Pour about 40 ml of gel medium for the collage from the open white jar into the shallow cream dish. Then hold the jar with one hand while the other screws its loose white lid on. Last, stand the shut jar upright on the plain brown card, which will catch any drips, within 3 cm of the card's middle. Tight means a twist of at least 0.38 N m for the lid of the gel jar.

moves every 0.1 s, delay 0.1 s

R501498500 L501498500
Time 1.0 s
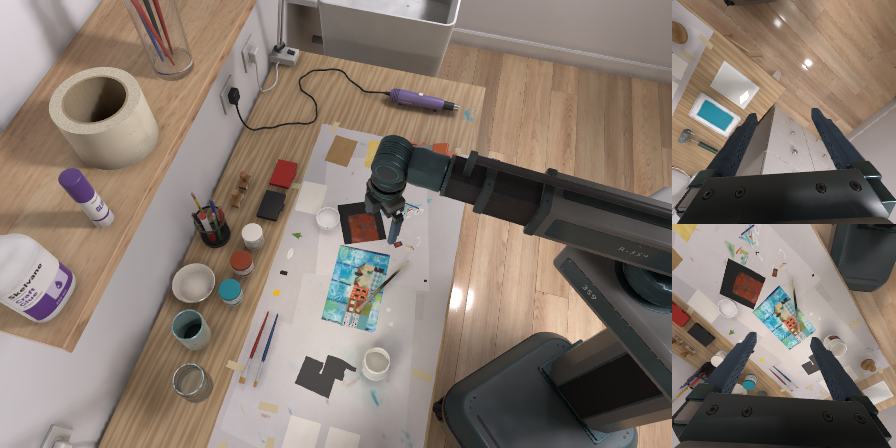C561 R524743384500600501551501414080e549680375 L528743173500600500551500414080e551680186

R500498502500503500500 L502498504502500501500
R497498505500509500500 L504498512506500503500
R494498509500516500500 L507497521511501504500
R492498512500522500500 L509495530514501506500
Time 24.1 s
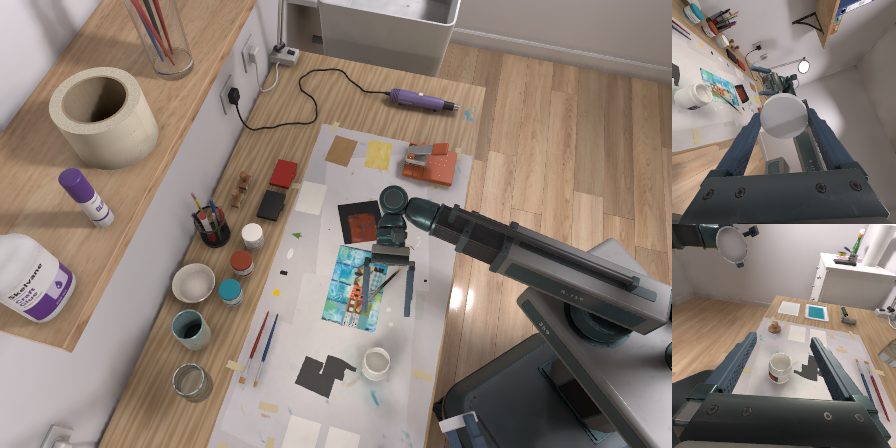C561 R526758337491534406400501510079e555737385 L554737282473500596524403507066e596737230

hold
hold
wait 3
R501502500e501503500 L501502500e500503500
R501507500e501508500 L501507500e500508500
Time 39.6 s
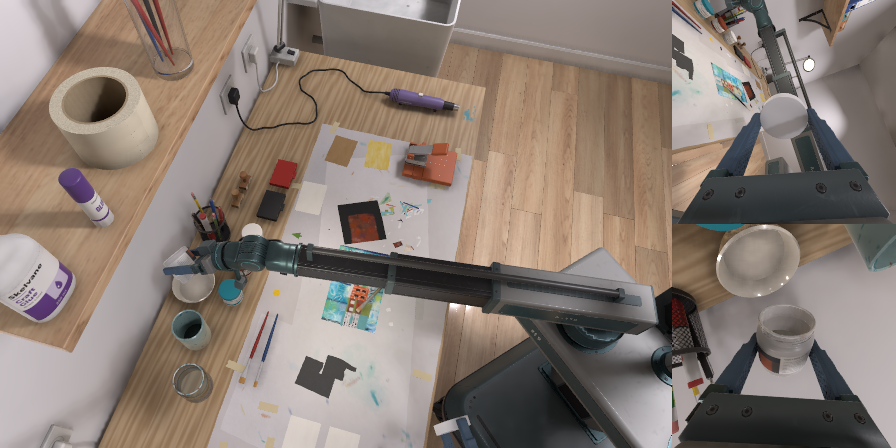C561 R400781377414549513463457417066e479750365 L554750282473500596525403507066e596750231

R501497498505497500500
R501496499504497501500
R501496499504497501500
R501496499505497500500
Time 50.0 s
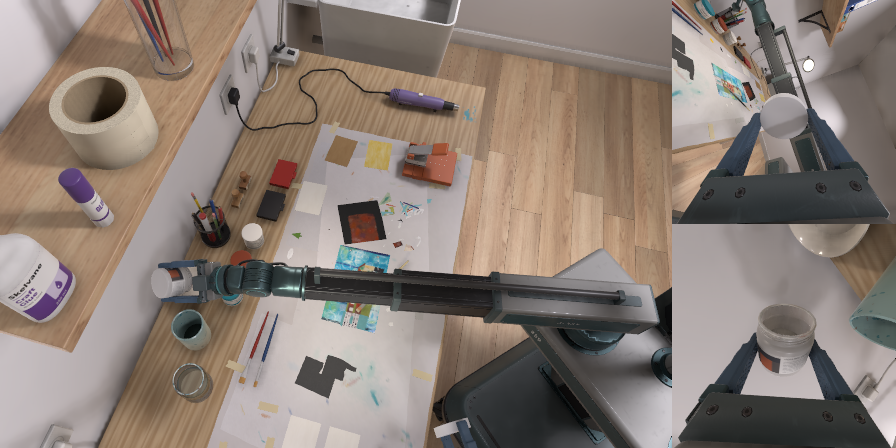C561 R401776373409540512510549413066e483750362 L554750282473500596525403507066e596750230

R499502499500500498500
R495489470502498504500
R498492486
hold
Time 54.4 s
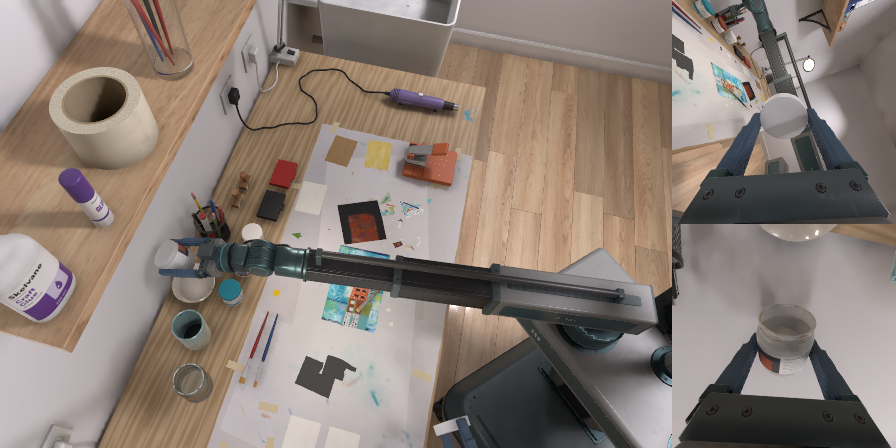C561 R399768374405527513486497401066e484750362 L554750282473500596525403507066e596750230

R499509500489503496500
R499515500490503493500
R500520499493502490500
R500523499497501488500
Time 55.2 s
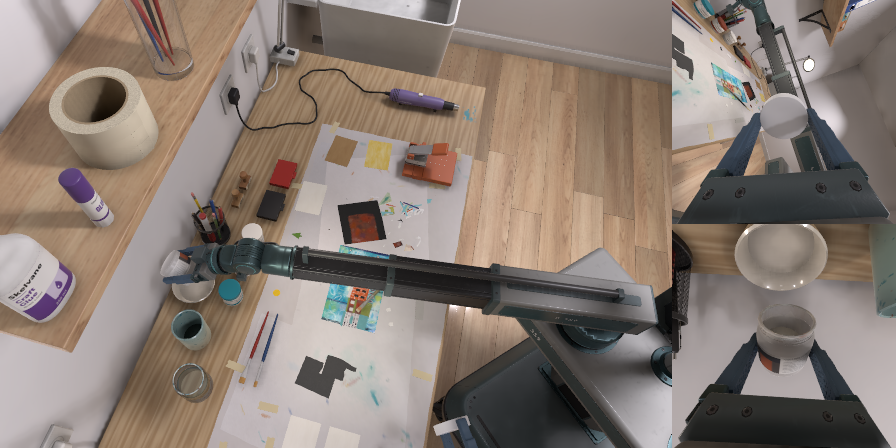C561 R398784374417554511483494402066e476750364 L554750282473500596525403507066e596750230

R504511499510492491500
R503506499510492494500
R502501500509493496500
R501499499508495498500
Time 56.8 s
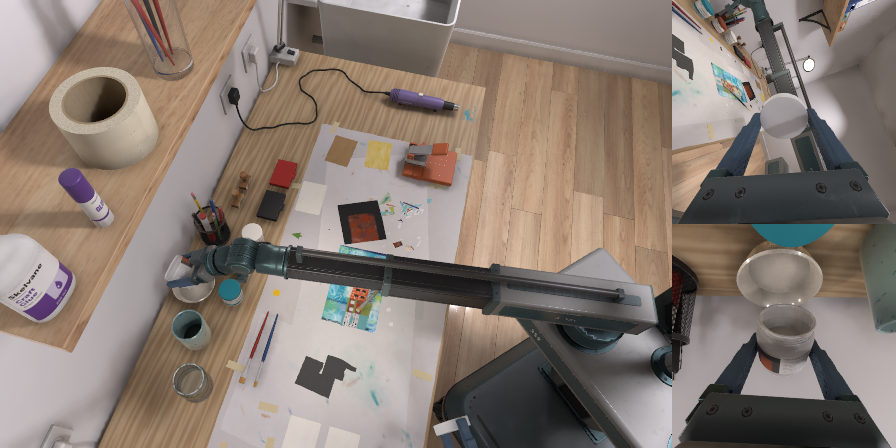C561 R399789374421560510477487403066e474750364 L554750282473500596525403507066e596750230

R502497500502498500500
R501498500506496499500
R501498500509494499500
R501497499510492499500
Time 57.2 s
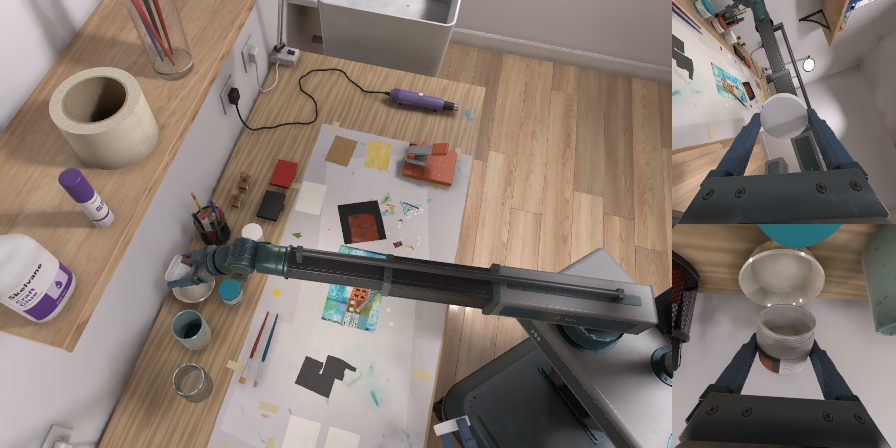C561 R399789374421561511482494402066e474750363 L554750282473500596525403507066e596750230

R502497500511491499500
R502497500511491498500
R501498500510493499500
R501497500507495499500
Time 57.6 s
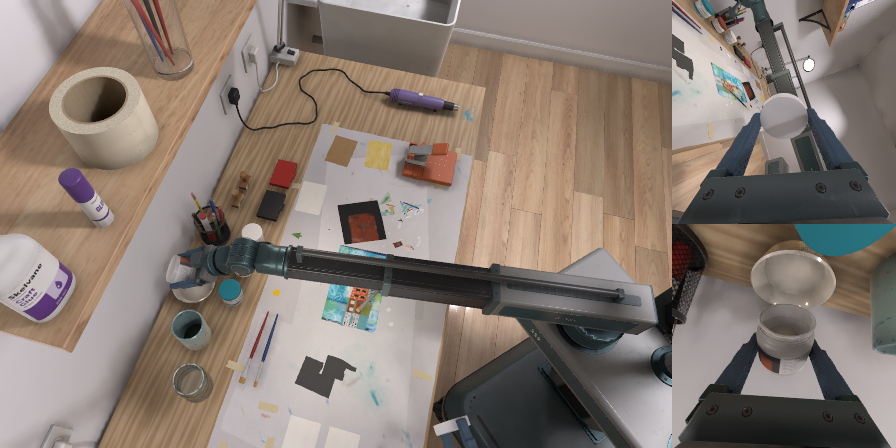C561 R399789374421561510494509401066e474750364 L554750282473500596525403507066e596750230

R501497499504497500500
R501497499501499500500
R501497499497502500500
R501498500494504501500
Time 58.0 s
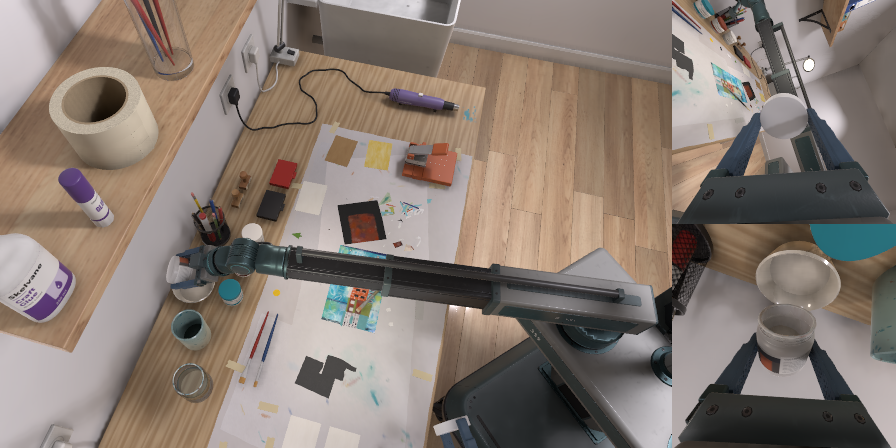C561 R399789374421561510496511401066e474750364 L554750282473500596525403507066e596750230

R501497500492506501500
R502497500490508501500
R502497499489509502500
R501497500489509502500
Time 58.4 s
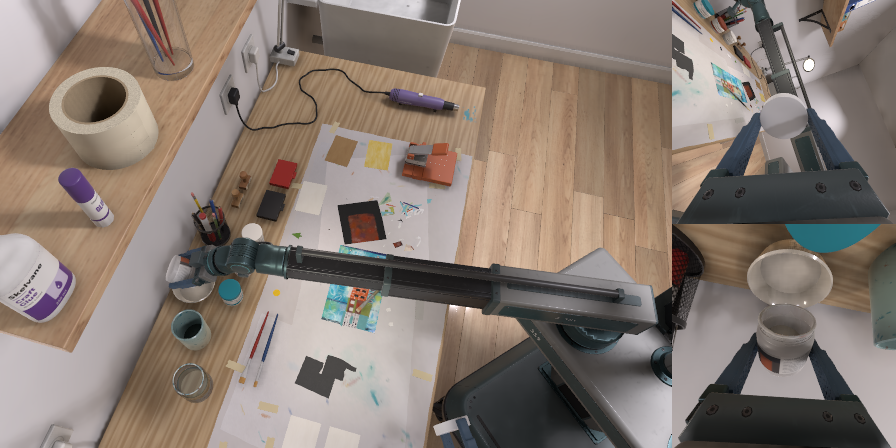C561 R399789374421561510485498401066e474750364 L554750282473500596525403507066e596750230

R501497500491507501500
R501497500493505501500
R501497500496503501500
hold
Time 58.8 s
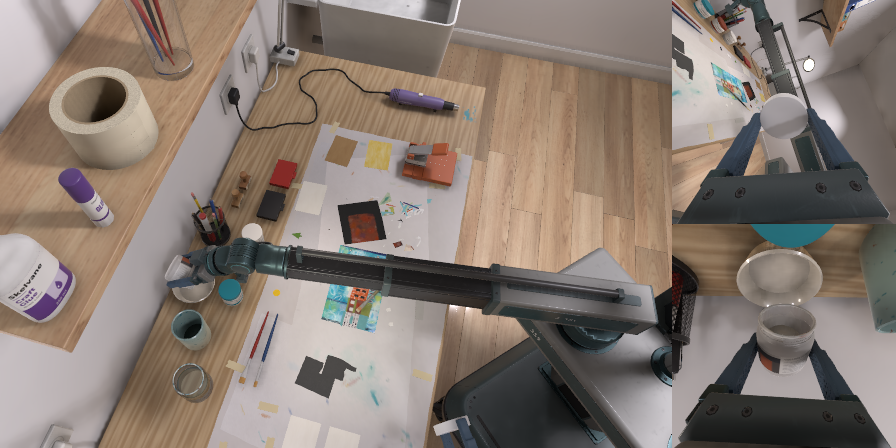C561 R399788374421560510477487403066e474750364 L554750282473500596525403507066e596750230

R501498499502498500500
R502498499506496499500
R502497500509493499500
R501497500510492499500
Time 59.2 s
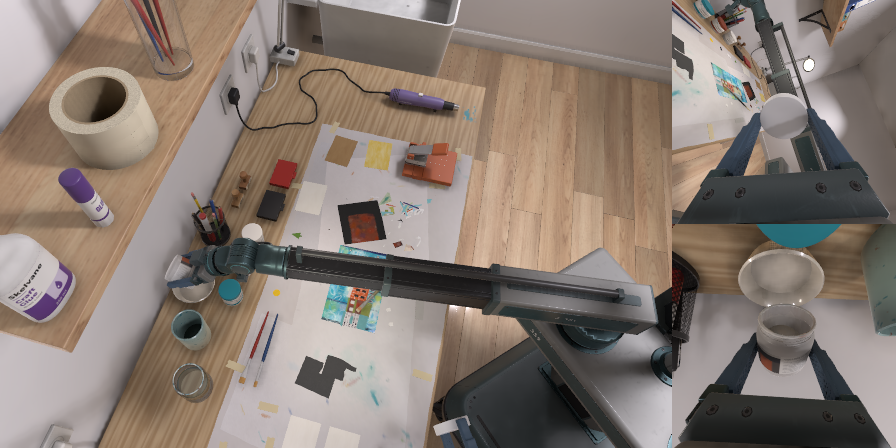C561 R399789374421561510483494402066e474750364 L554750282473500596525403507066e596750230

R501497500511492499500
R501498499511492498500
R501497499510492499500
R501497500507494499500
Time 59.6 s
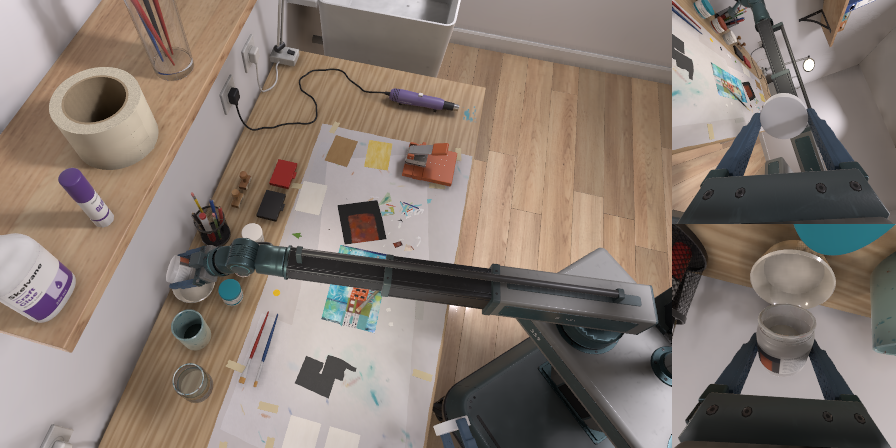C561 R399789374421561510494509401066e474750364 L554750282473500596525403507066e596750230

R502497500504497500500
hold
R501497499498502500500
R501498500494504501500
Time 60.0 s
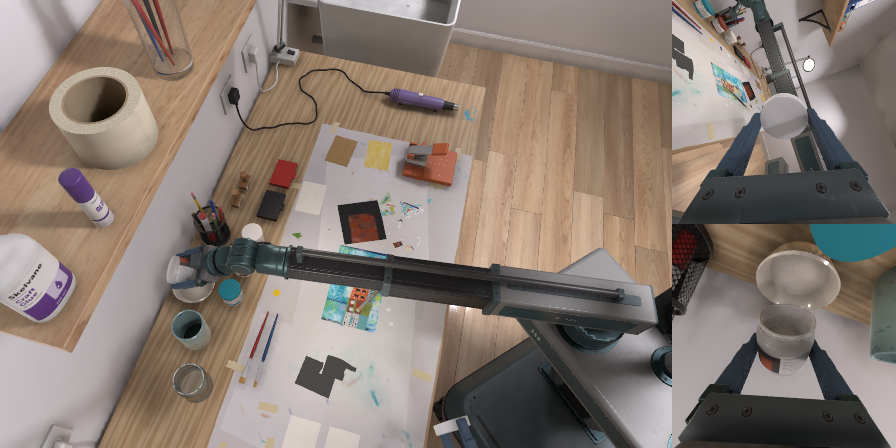C561 R399789374421561511496512401066e474750364 L554750282473500596525403507066e596750230

R501497500491507501500
R501497500490508501500
R501497499494505501500
hold
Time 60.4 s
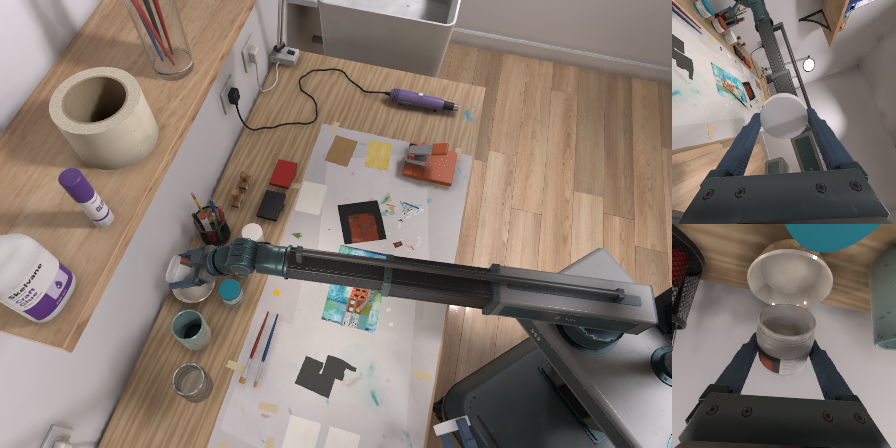C561 R399789374421561511487500401066e474750364 L554750282473500596525403507066e596750230

hold
hold
hold
hold
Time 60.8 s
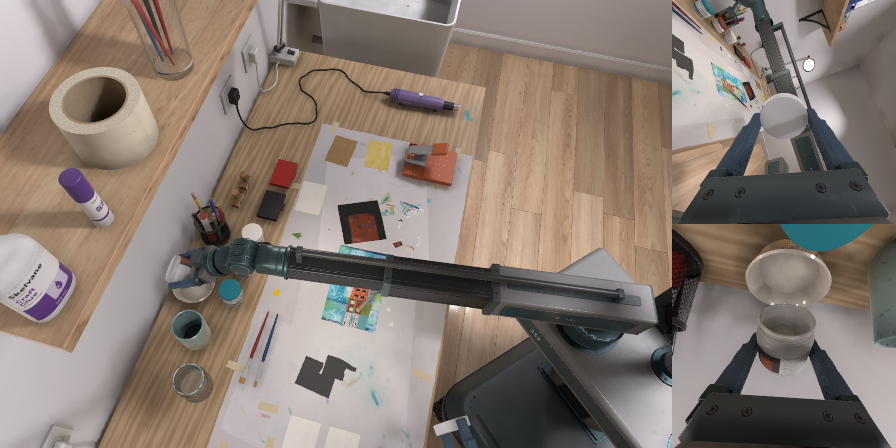C561 R399789374421561511487500401066e474750364 L554750282473500596525403507066e596750230

hold
hold
hold
hold
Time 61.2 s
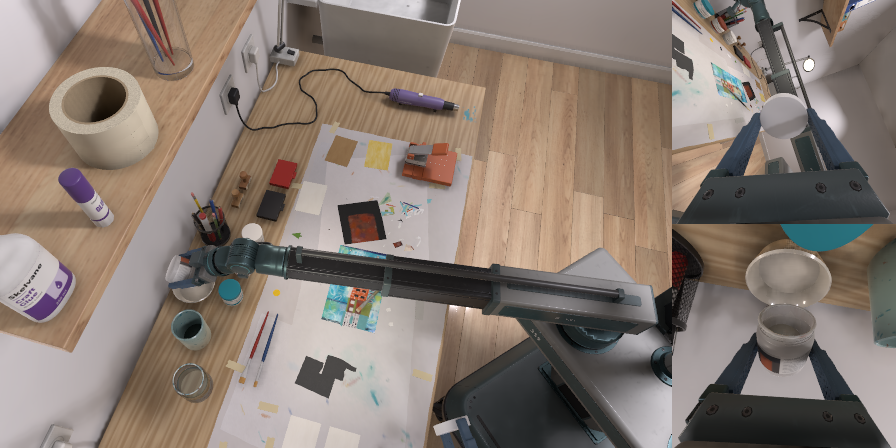C561 R399789374421561511487500401066e474750364 L554750282473500596525403507066e596750230

R501497500499501500500
R502497500496503501500
R502496500492506502500
R502496500492506502500
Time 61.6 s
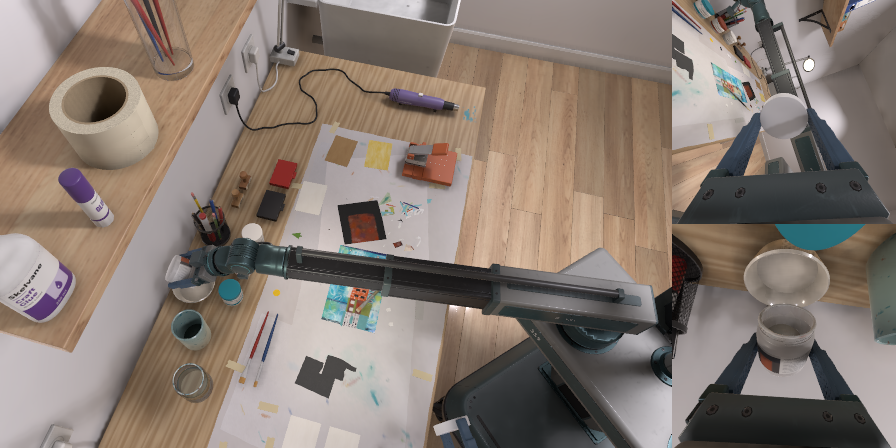C561 R399788374421560510483494402066e474750364 L554750282473500596525403507066e596750230

R501496499494505502500
R502495499496503502500
R502495499499501502500
R502495500503498501500
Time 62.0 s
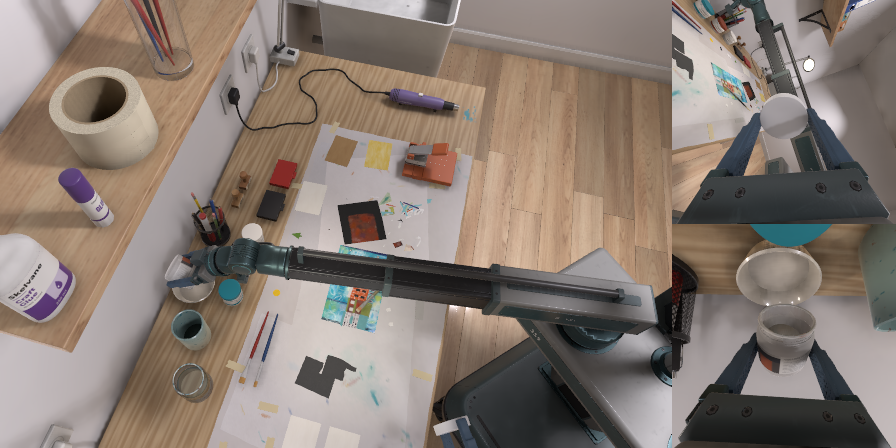C561 R399788374420559511478488403066e475750363 L554750282473500596525403507066e596750230

R501495500506496501500
R502495500508494500500
R502496500509493500500
R501497500510493499500
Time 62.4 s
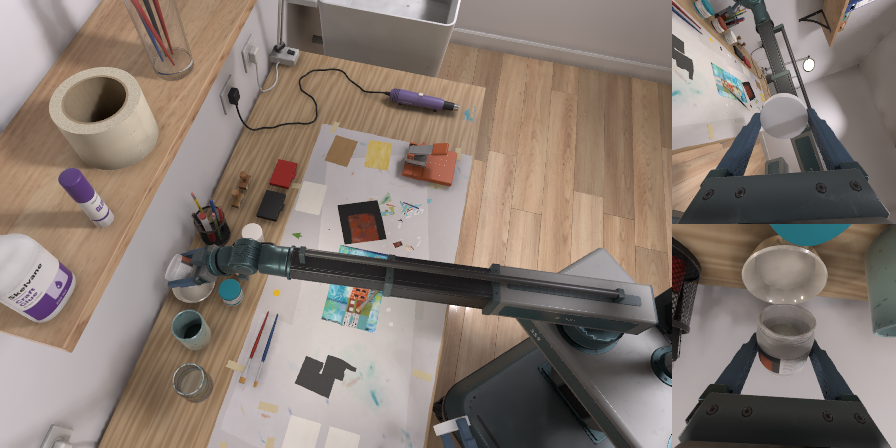C561 R400787374419558510486498401066e476750364 L554750282473500596525403507066e596750230

R501497499510493499500
R501497499509494499500
R502497500507495499500
hold
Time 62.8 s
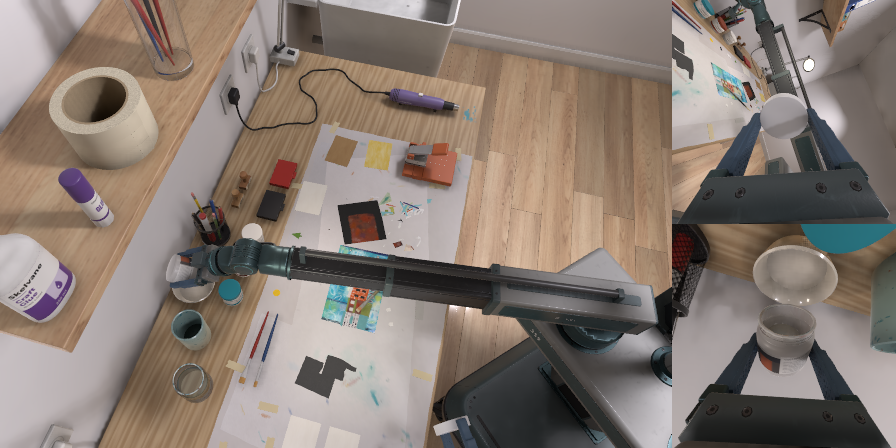C561 R399787374419558511495511401066e476750363 L554750282473500596525403507066e596750230

hold
R501497499498502500500
R501497499495504501500
R501497499492505501500
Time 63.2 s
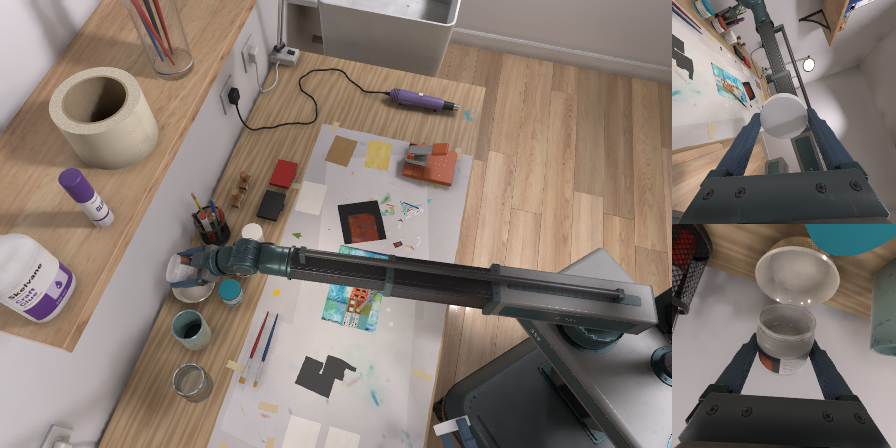C561 R399787374419558511493509401066e476750363 L554750282473500596525403507066e596750230

R501497500490506501500
R501497500490507501500
R501497500490508501500
R501497500491507501500
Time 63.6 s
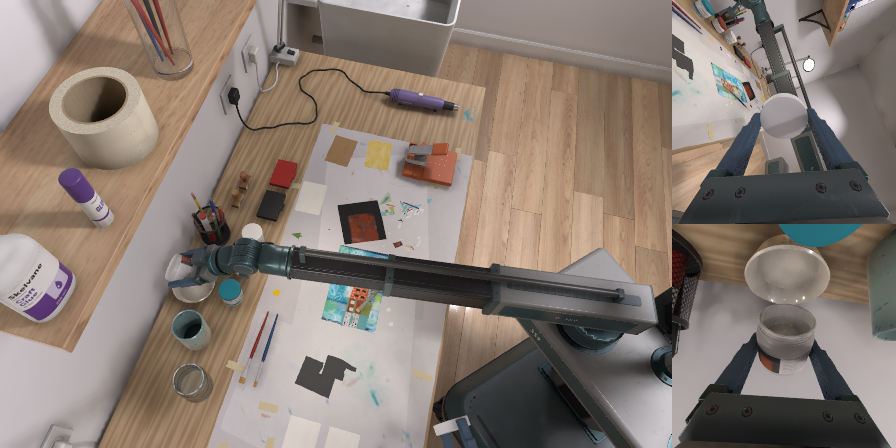C561 R399787374419558511483494402066e476750363 L554750282473500596525403507066e596750230

R502497500493505501500
hold
hold
R501497499502498500500
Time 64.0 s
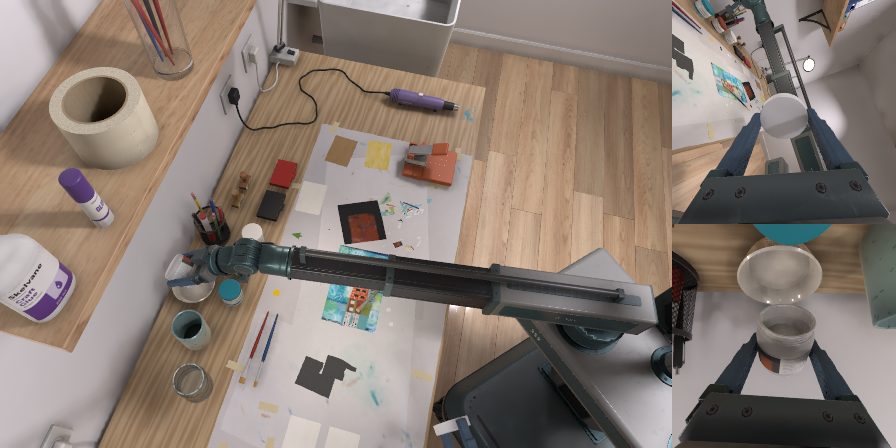C561 R400787374419558511479488403066e476750364 L554750282473500596525403507066e596750230

R501497499505496499500
R501497500508495499500
R501497500510494499500
R501497499510493499500
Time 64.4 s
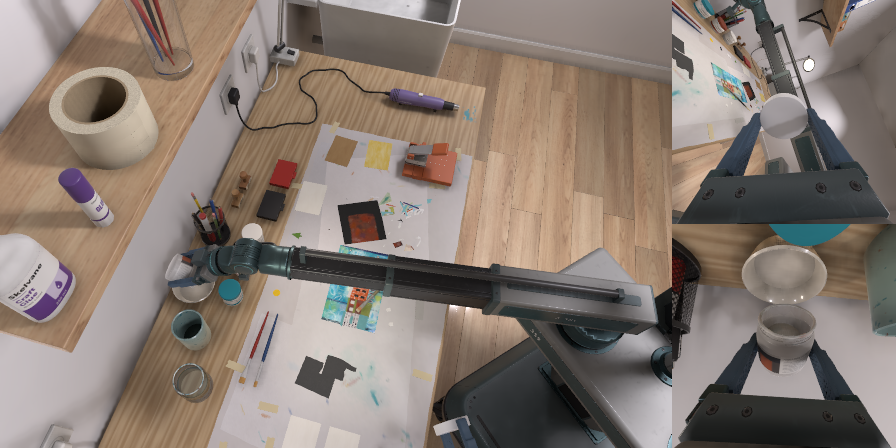C561 R400787374419558511485498401066e476750363 L554750282473500596525403507066e596750230

R501498499510492499500
R501498500509493499500
R501498500507495499500
hold
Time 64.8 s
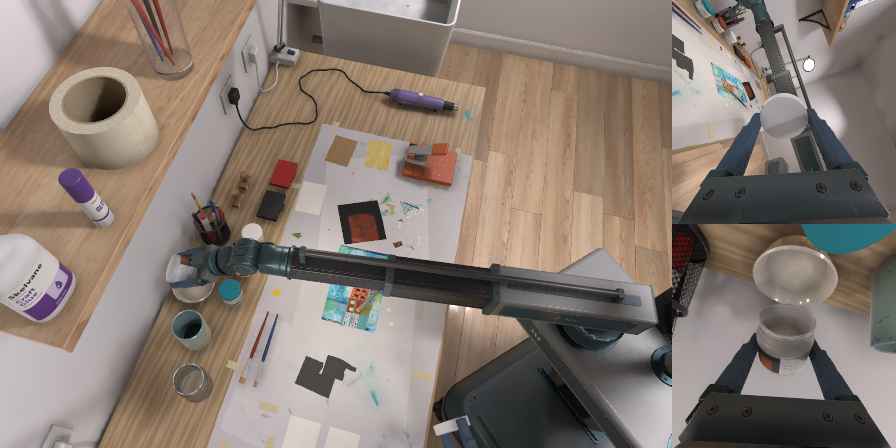C561 R399787374419558510495511401066e476750364 L554750282473500596525403507066e596750230

hold
R502497500498502501500
R502497500495504501500
R501497500492505501500
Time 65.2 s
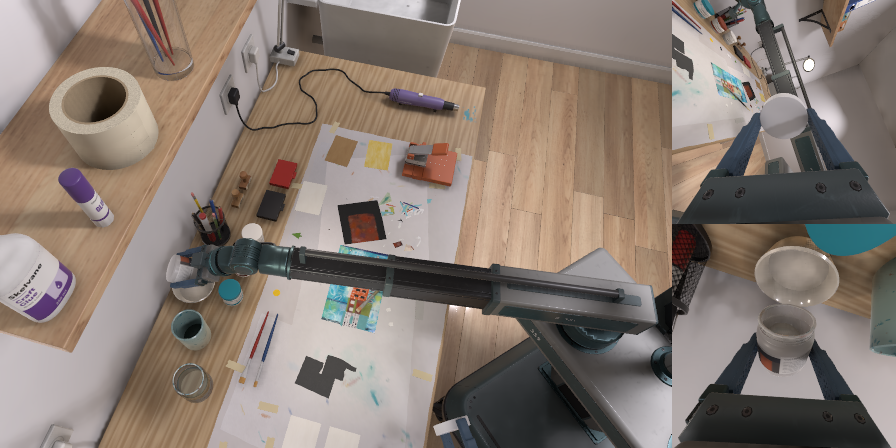C561 R400787374419558511493508401066e476750363 L554750282473500596525403507066e596750230

R501497500491506501500
R501497500490507501500
R501497499490508501500
R501497499491507501500
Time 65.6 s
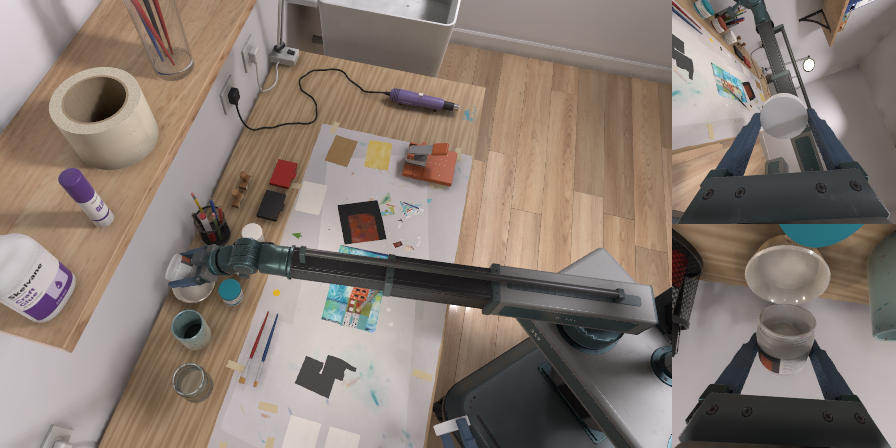C561 R399787374419558511483494402066e476750363 L554750282473500596525403507066e596750230

R502497500493505501500
R502497500
hold
R501497499502498500500
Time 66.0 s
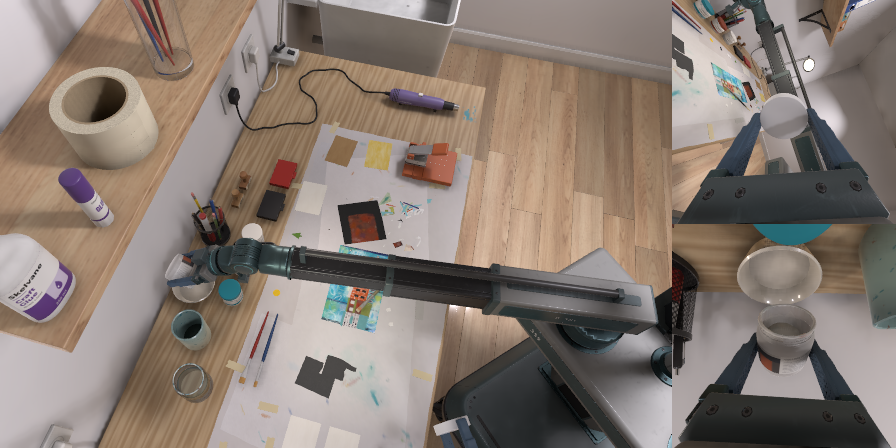C561 R400787374419558511479488403066e476750364 L554750282473500596525403507066e596750230

R501497499505496500500
R501497500508495499500
R501497500510494499500
R501497500511493499500
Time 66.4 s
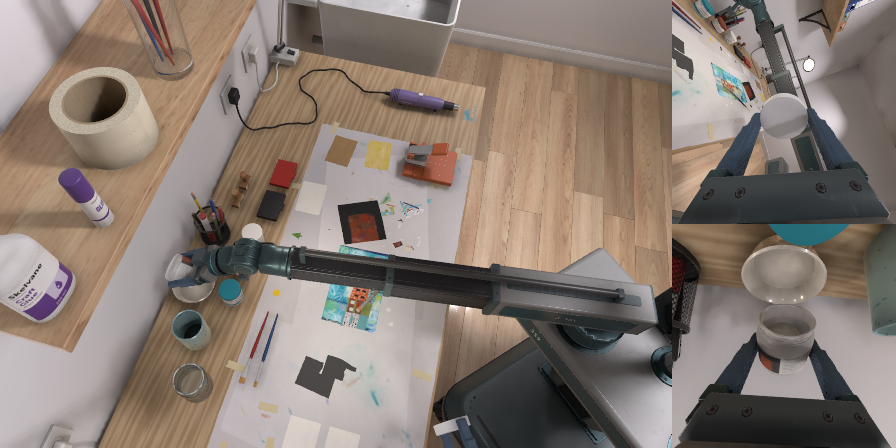C561 R399787374419558511485498401066e476750363 L554750282473500596525403507066e596750230

R501497500510492499500
R501498500508493499500
R502498500507495499500
hold
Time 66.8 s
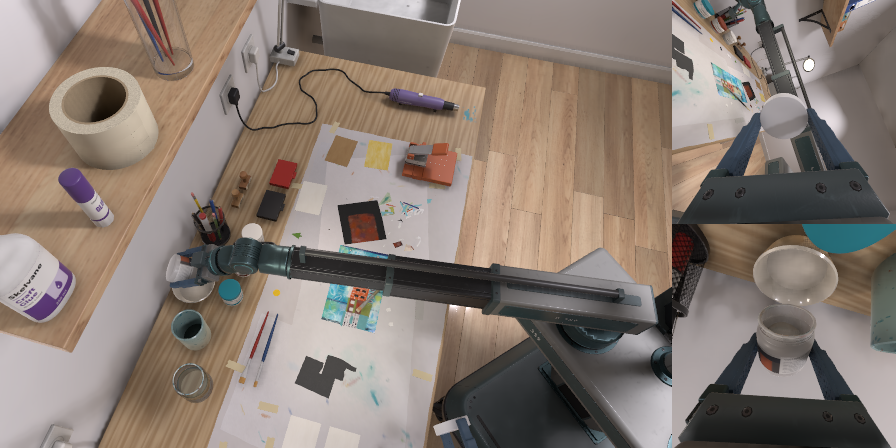C561 R399787374419558510495511401066e476750364 L554750282473500596525403507066e596750230

hold
R501497499498502500500
R501497499495504501500
R501497499492506501500
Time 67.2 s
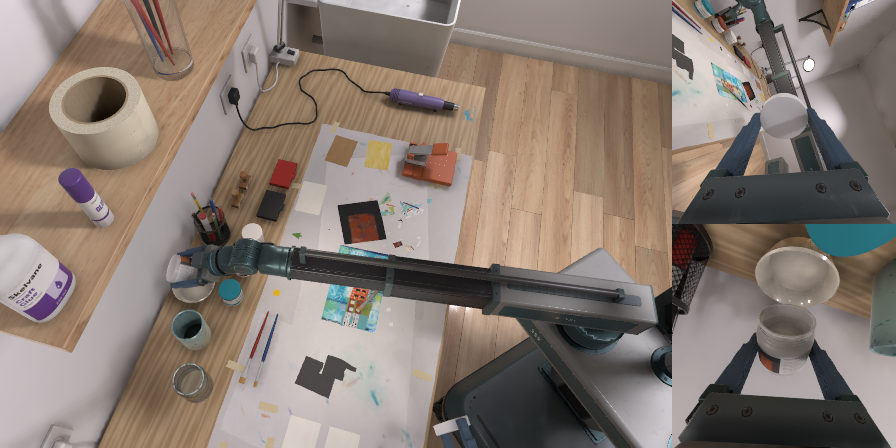C561 R400787374419558511493509401066e476750363 L554750282473500596525403507066e596750230

R501497500491506501500
R501497500494504501500
hold
hold
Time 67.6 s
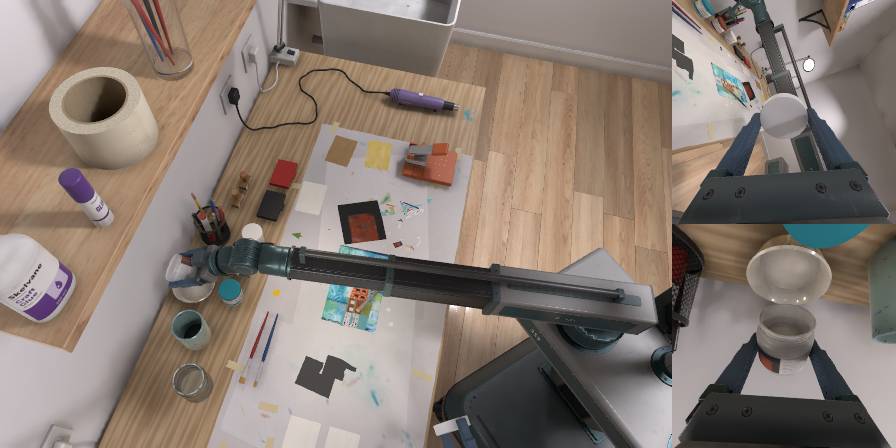C561 R399787374419558511487500401066e476750363 L554750282473500596525403507066e596750230

hold
hold
hold
R502497500
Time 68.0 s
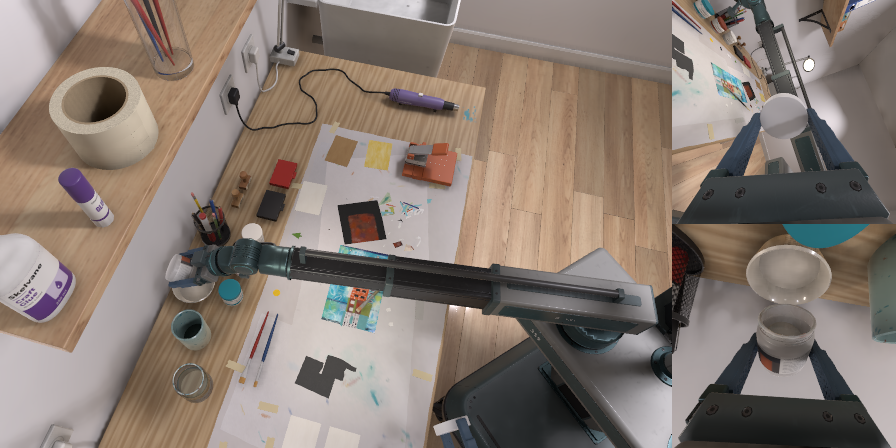C561 R399787374419558511487500401066e476750363 L554750282473500596525403507066e596750230

hold
hold
hold
hold
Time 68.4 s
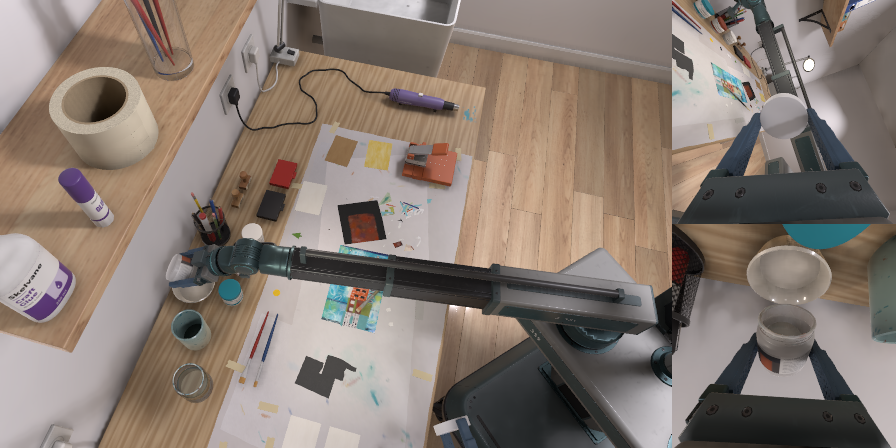C561 R400787374419558511487500401066e476750363 L554750282473500596525403507066e596750230

R501498499495503500500
R501498499492506501500
R501497500491506501500
R502497500493505501500
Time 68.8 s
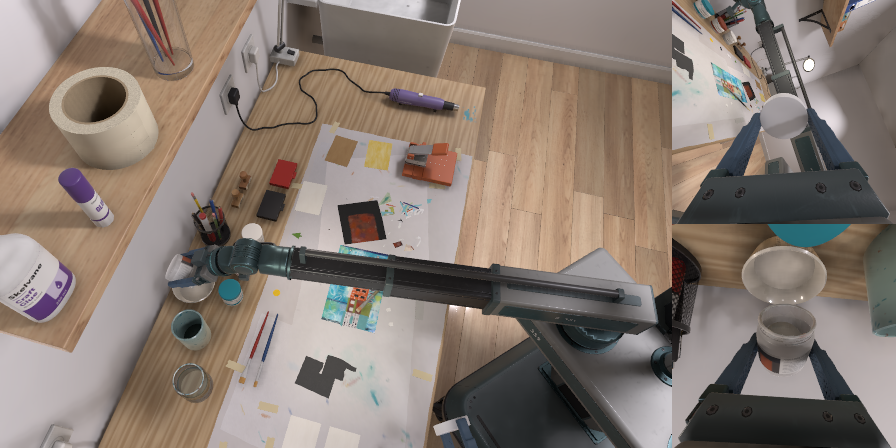C561 R400787374419558511481491402066e476750363 L554750282473500596525403507066e596750230

R502497500496503501500
hold
R501497499503498500500
R501497500506496499500
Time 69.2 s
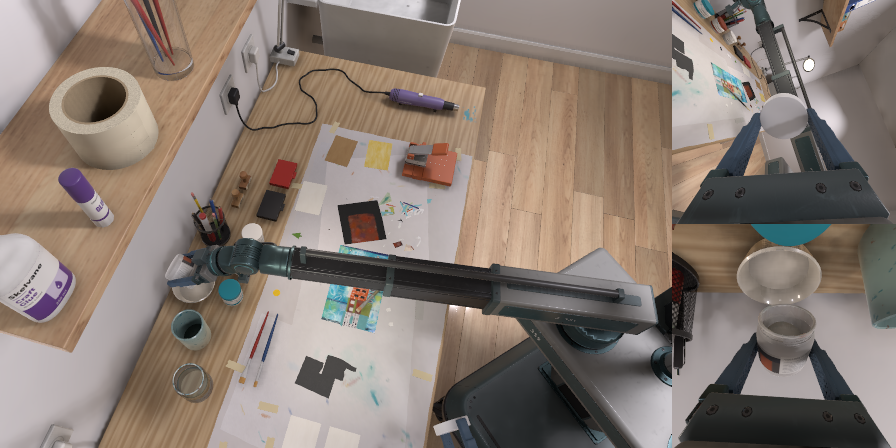C561 R400787374419558511479489403066e476750363 L554750282473500596525403507066e596750230

R501497500508494499500
R501497500509493499500
R501497500510493499500
R501497500510493499500
